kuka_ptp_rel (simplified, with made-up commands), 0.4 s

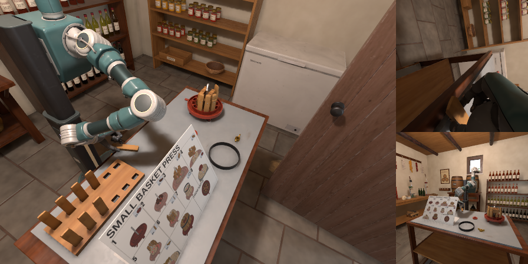R joints 136 108 84 124 92 106 -90, -63 -299 828, 22 -53 -82, 93 38 1, 14, tips 15 25 124, 15 64 125, 7 44 71, -10 40 63, -21 39 57. Torso joints 716. Base. Camera -419 -841 1549, 64 27 -72, 46 -88 8

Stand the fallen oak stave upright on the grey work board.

PTP_REL {A1 0.53, A2 -5.19, A3 0.51, A4 0.51, A5 1.47, A6 -1.27, A7 4.78}
GRIP(10.9)
SET_thumb({thumb_x -0.1, thumb_y -0.9, thumb_z 0.7})
